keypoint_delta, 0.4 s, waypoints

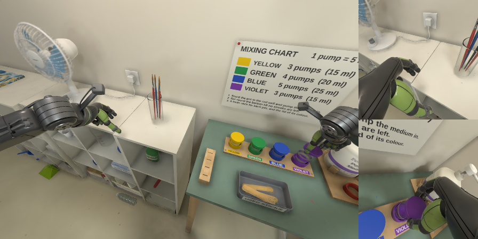R 519 463 335, -1 100 0, 91 1 41, 50, tips 15 14 124, 23 78 125, 5 80 125, -10 43 56, -22 42 51. L -245 383 395, 40 89 23, 51 0 -86, 80, tips 15 1 124, 24 -94 125, 6 -94 125, -10 -40 66, -21 -39 60. Base. Head 0 43. Camera 577, 0 68 73, 100 0 0

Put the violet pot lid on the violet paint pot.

R494522505518501508490499495t502537490i498481496m500482495r500500500l500500500 L500500499502499497498499505t500500500i500500500m500500500r500500500l500500499 B500500500
